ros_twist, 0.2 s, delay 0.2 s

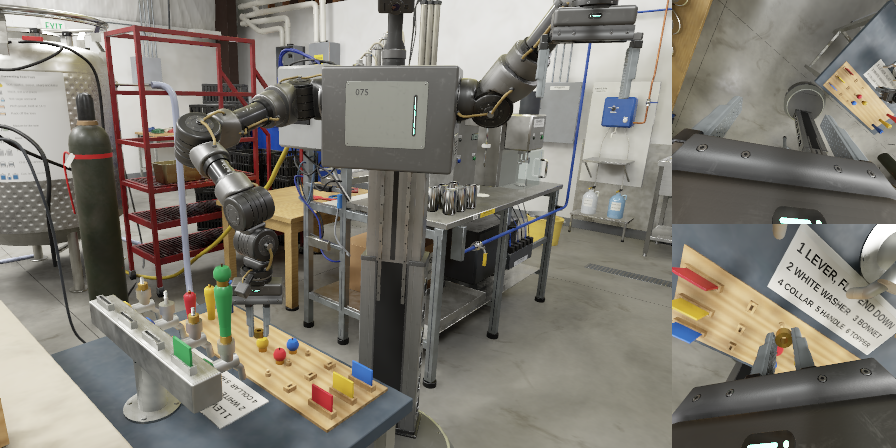R 499 -190 146, 0 0 -100, 36 -93 0, 22. L 493 397 671, 0 0 -100, 0 -100 0, 110. Base. Camera 1350 267 655, -92 -30 -26, -31 95 1

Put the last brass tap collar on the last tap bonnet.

right_twist: {linear: {x: 0.052, y: -0.229, z: 0.147}, angular: {x: 0.00, y: 0.00, z: -0.46}}
right_gripper: {position: 0.000}
left_twist: {linear: {x: 0.000, y: 0.000, z: 0.000}, angular: {x: 0.00, y: 0.00, z: 0.00}}
left_gripper: {position: 0.110}
cmd_vel: {linear: {x: 0.000, y: 0.000}, angular: {z: 0.00}}
